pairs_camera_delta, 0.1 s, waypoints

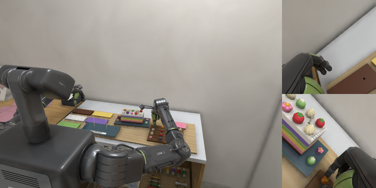R 86 192 1120, -1 91 41, -2 -41 91, 7, tips 15 30 125, 15 60 126, 6 44 70, -10 41 63, -21 39 57. L -457 64 1275, -1 91 41, -26 40 -88, 69, tips 15 -5 124, 24 -88 125, 6 -89 125, -10 -40 66, -21 -39 60. Base. Camera 1536, 1 -91 -42

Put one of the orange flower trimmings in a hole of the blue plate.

R: position x=-25 y=-38 z=-21 rotation rx=+0.4 ry=-0.3 rz=-0.2 grip=-7 thumb thumb_x=+1 thumb_y=+3 thumb_z=-1 index index_x=+1 index_y=-3 index_z=-1 middle middle_x=+0 middle_y=+0 middle_z=+0 ring ring_x=+0 ring_y=-1 ring_z=+0 little little_x=+1 little_y=+0 little_z=+1 | L: position x=+0 y=+0 z=+0 rotation rx=+0.0 ry=+0.3 rz=-0.2 grip=+1 thumb thumb_x=+0 thumb_y=+1 thumb_z=+0 index index_x=+0 index_y=-1 index_z=+0 middle middle_x=+0 middle_y=+1 middle_z=+0 ring ring_x=+0 ring_y=+0 ring_z=+0 little little_x=+1 little_y=+0 little_z=+0 | base forward=+0 left=+1 turn_left=+0.0
